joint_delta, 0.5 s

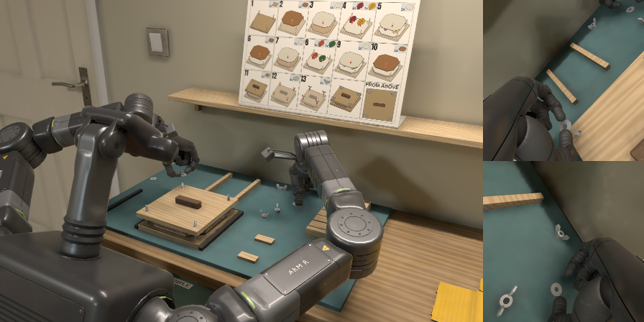R joints 124 28 -85 67 88 -66 11, 743 -124 24, 0 0 -100, 87 49 0, 16, tips 17 25 107, 17 69 108, 6 43 75, -10 40 66, -22 39 60. L joints 139 44 -88 103 86 -78 46, 599 146 95, 1 0 -100, -96 26 -1, 4, tips 18 -32 107, 19 -59 108, 6 -44 67, -10 -41 60, -22 -40 54. Torso joints 56. Base. Camera -238 -512 578, 80 46 -39, 49 -87 -1

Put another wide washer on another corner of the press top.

R500500500499500500500501t500500500i500500499m500501500r500500500l500500500 L495507499509496503502497t500498499i500503499m500500500r500500499l501500500 B500500500
